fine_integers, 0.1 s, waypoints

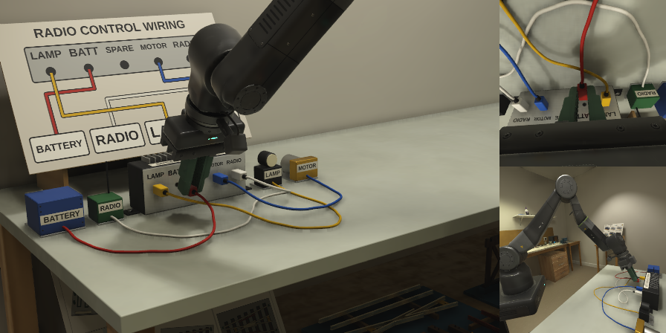R 683 -112 51, 32 -33 -89, 71 70 0, 13. Camera 391 922 355, 18 -95 -25, -98 -18 -2
68301,-11181,5093,10343,24867,-2558,1290

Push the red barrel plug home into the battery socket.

68557,-11485,5123,10362,24868,-2555,0
